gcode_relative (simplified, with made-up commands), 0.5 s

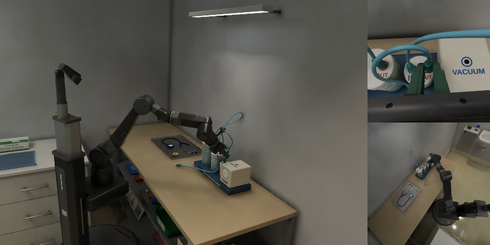R 420 -664 184, 64 -31 -70, -43 -90 1, 13. Base. Camera -954 -1332 833, 78 55 -29, 59 -81 4

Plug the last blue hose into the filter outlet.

G91 G1 X14.5 Y-2.1 Z-8.0 A0.1 B-0.2 C0.2 S0.0
